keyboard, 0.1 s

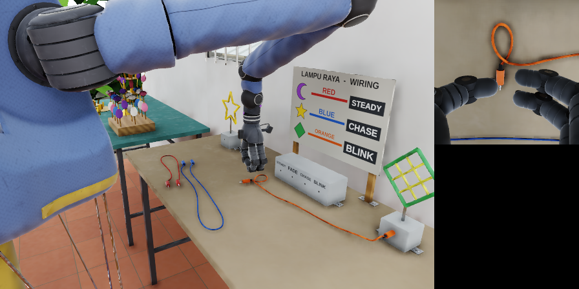R 118 500 1104, 0 100 -2, 33 -2 -94, 19, tips 0 -22 159, 15 19 160, -15 19 160. Base. Camera 562, -1 34 94, 100 2 0

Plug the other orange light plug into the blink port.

> w1 z3
